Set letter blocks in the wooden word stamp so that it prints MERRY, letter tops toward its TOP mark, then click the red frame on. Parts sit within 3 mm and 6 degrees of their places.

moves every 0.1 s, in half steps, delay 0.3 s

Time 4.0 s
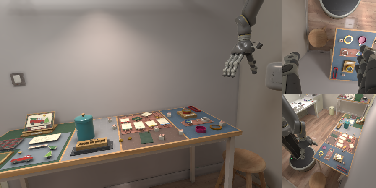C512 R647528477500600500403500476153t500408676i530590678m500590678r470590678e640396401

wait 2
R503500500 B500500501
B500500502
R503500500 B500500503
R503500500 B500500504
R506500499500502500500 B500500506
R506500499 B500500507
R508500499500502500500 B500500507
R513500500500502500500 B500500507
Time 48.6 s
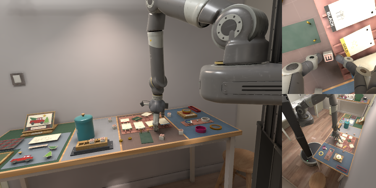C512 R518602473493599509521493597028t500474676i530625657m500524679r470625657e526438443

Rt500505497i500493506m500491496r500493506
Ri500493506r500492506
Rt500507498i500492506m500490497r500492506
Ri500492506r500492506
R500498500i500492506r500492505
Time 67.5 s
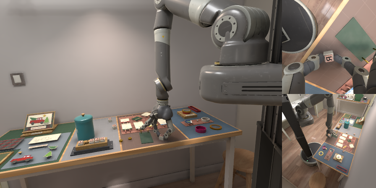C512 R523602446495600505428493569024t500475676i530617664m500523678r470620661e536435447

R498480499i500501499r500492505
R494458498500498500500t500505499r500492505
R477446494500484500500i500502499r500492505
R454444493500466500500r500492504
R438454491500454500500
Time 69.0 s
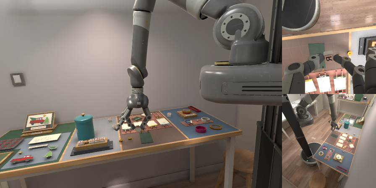C512 R489585440493600499401493491024t500475676i530606671m500522678r470595676e517422420

R425494488502450501500
R423494486500448500500
R422494488500448500500
R424494489500448503500
R425496488499448502500
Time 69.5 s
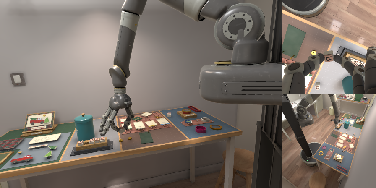C512 R467583437494600496418493444024t500475676i530606671m500522678r470595676e510426416

R423496486500448500500
R422498488502448501500
R424502489502448501500
R425506488499450502500
R430514487499462502500
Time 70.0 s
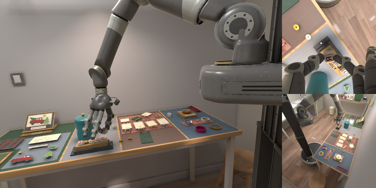C512 R446582433497600493457493410024t500475676i530606671m500522678r470595676e504435417

R441520490502474501500
R464526494502486501500
R487528497e485526493
R499518502
hold
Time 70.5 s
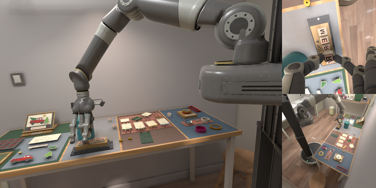C512 R425585430500600493498493400024t500475676i530606671m500522678r470595676e495451416

hold
hold
R500508500503498500500
R500516500504498501500
R500518500504498501500
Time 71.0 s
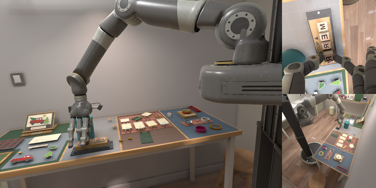C512 R424589430500600493498493400024t500475676i530606671m500522678r470595676e494452416

R500516500
R500512500
R500510500
R500508500
R500506500
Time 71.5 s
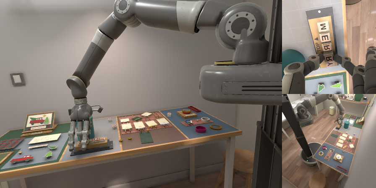C512 R424592430500600496500496400024t500475676i530606671m500522678r470595676e493454415

R500504500
hold
hold
hold
Rt500503499i500501499m500496499
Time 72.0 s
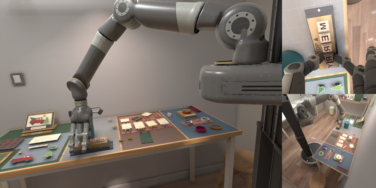C512 R424594430500600496500496400024t500475676i530606671m500522678r470595676e492456415

Rt500501500i500501500m500499500
Rt500498500i500501500m500501500
Rt500497500m500502500
Rt500497500m500502500
hold
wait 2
